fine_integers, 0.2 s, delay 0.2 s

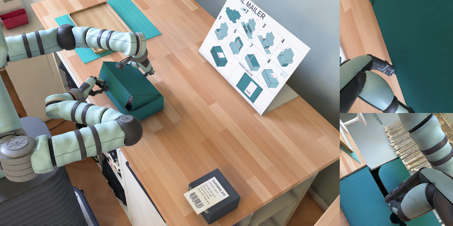R 423 23 86, 71 3 -71, 65 37 66, 0, tips 11 36 100, 20 40 105, 3 38 104. L 572 45 94, -12 70 -71, -65 48 59, 81, tips 13 10 103, 18 -79 107, 3 -90 105. Base. Camera 143 -912 1108, 33 54 -78, 86 -52 0
42278,2255,8625,13564,20331,5976,0,1139,3590,10025,1955,3983,10482,262,3814,10368,57189,4522,9395,-10267,25704,11228,8060,1267,1049,10320,1842,-7950,10670,321,-8957,10543,0,0,0

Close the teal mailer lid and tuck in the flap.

44280,2317,8851,13538,20343,5996,0,1003,3666,10038,1957,3999,10522,164,4250,10568,57135,4397,9480,-10063,25701,11387,8058,1313,1088,10383,1842,-7657,10698,329,-9012,10528,2,21,2
